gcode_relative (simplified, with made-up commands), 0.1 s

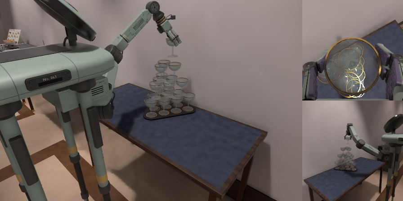R 844 46 496, 50 -30 -82, -51 -86 0, 87. Base. Camera -186 -748 714, 64 63 -44, 69 -72 -3

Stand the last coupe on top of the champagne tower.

G91 G1 X-0.8 Y13.3 Z-3.2 A0.0 B0.0 C0.0 S78.8
